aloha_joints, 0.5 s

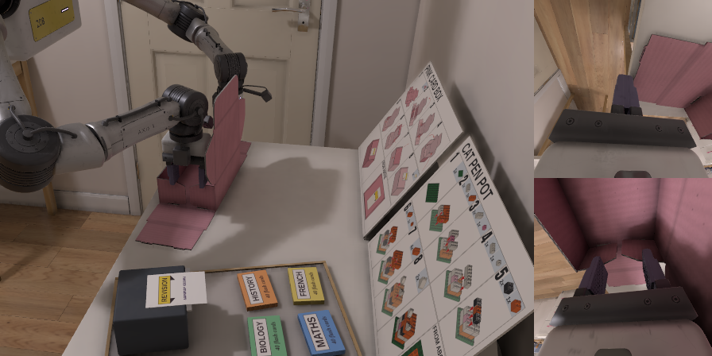R joints 44 44 -63 109 58 -92 -30, 456 -218 877, 0 0 -100, 100 -6 0, 56. L joints 52 34 -76 98 58 -85 57, 483 151 837, 0 0 -100, -7 -100 0, 0. Torso joints 470. Base. Camera 728 -1199 1473, -9 86 -51, 99 12 3
[0.903, 0.601, -1.330, 1.707, 1.015, -1.488, 0.993, 0.00, 0.773, 0.771, -1.105, 1.903, 1.015, -1.607, -0.529, 0.59, 0.470, 0.000, 0.000, 0.000]

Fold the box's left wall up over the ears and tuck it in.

[0.880, 0.556, -1.350, 1.639, 0.982, -1.448, 0.949, 0.03, 0.760, 0.774, -1.114, 1.905, 1.004, -1.598, -0.527, 0.60, 0.470, 0.000, 0.000, 0.000]
